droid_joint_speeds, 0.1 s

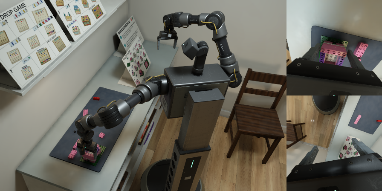R joints 155 -14 -132 84 -26 67 -155, 453 61 1299, 0 0 -100, 0 100 0, 110. L joints 76 136 -121 103 -48 1 23, -62 673 879, 0 0 -100, 52 85 0, 88. Torso joints 789. Base. Camera -1102 649 2266, 73 -21 -66, -22 -97 6

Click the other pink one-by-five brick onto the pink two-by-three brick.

[0.00, 0.01, 0.00, 0.01, 0.00, -0.01, 0.00, 0.00, -0.15, 0.05, 0.17, 0.09, -0.05, 0.06, 0.05, 0.15, 0.000, 0.000, 0.000, 0.00]
